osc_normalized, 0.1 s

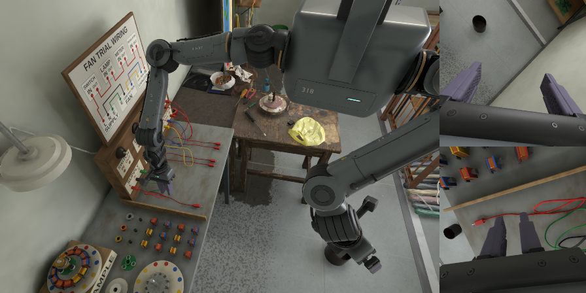R 373 -520 122, 17 13 -98, 6 -99 -12, 24. L 457 153 387, -22 48 -85, 67 71 22, 94. Camera 771 -65 1040, -59 -28 -76, -39 92 -4

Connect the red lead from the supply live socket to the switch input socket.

[-0.018, 0.056, -0.030, 0.063, -0.049, 0.202, 0.49, 0.000, 0.000, 0.000, 0.000, 0.000, 0.000, -1.00]
